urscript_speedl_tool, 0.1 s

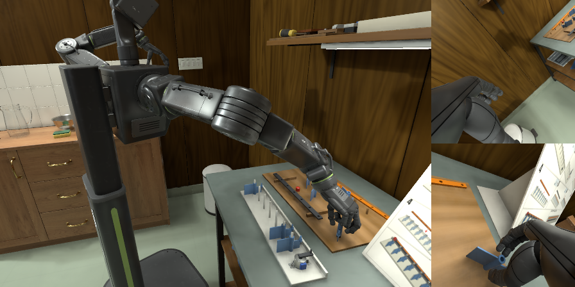R 322 462 539, 0 100 0, 72 0 -70, 26, tips 12 20 105, 20 59 105, 6 58 106, -8 34 55, -18 33 50. L -297 79 1291, 0 100 -1, -99 0 -17, 81, tips 13 10 103, 18 -89 104, 3 -90 105, -11 -90 102, -24 -88 86. Camera 1310, -1 36 93, 100 4 0

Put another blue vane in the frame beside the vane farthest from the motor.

speedl(in_tool([0.000, 0.000, 0.000, 0.00, 0.00, 0.00]), a=5) # right
rq_move(177) # right
set_thumb([-0.001, 0.018, 0.000]) # right
set_index([0.000, -0.010, 0.000]) # right
set_middle([0.000, -0.020, 0.000]) # right
set_ring([0.000, 0.000, 0.000]) # right
set_little([0.000, 0.000, 0.000]) # right
speedl(in_tool([0.000, 0.000, 0.000, 0.00, 0.00, 0.00]), a=5) # left
rq_move(0) # left
set_thumb([0.000, 0.000, 0.000]) # left
set_index([0.000, 0.000, 0.000]) # left
set_middle([0.000, 0.000, 0.000]) # left
set_ring([0.000, 0.000, 0.000]) # left
set_little([0.000, 0.000, 0.000]) # left
